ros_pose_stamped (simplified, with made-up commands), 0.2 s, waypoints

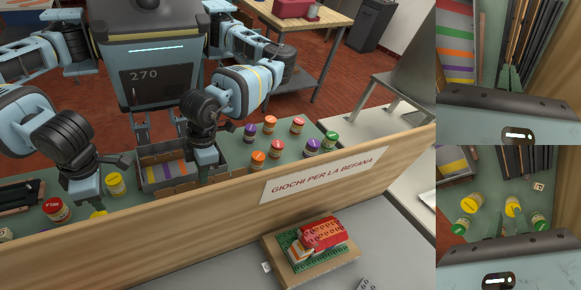R 555 -225 130, -1 0 -100, 100 -1 -1, 26. L 560 27 115, 17 -1 -98, 98 0 17, 2. Base. Camera 917 -95 631, -64 28 -72, 35 94 6
right_pose: {position: {x: 0.5548, y: -0.2254, z: 0.1300}, orientation: {x: -0.712, y: -0.702, z: 0.003, w: 0.001}}
right_gripper: {position: 0.0260}
left_pose: {position: {x: 0.5598, y: 0.0267, z: 0.1152}, orientation: {x: 0.706, y: 0.702, z: 0.057, w: 0.066}}
left_gripper: {position: 0.0016}
base: {forward: 0.0000, left: 0.0000, turn_left: 0.000}

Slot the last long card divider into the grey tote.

right_pose: {position: {x: 0.5674, y: -0.1784, z: 0.1227}, orientation: {x: -0.712, y: -0.702, z: 0.000, w: -0.001}}
left_pose: {position: {x: 0.5031, y: 0.0209, z: 0.1249}, orientation: {x: 0.707, y: 0.706, z: 0.028, w: 0.032}}
left_gripper: {position: 0.0041}
